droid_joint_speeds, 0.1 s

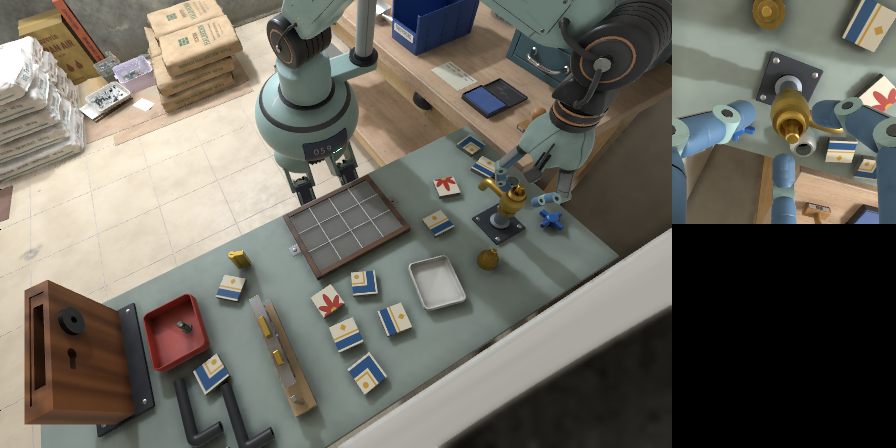R joints -20 33 65 -3 74 -154, 554 196 163, 0 0 -100, -100 9 0, 45, tips 0 -31 146, 27 15 146, -26 14 146. Torso joints 256. Base. Camera 757 -217 642, -51 15 -85, 41 91 -9

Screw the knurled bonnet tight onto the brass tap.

[0.36, 0.31, -0.30, 0.07, -0.03, 1.34, 0.65, 0.000, 0.000, 0.000, 0.000, 0.000, 0.000, 0.000, 0.000, 0.000, 0.000, 0.000, 0.000, 0.00]
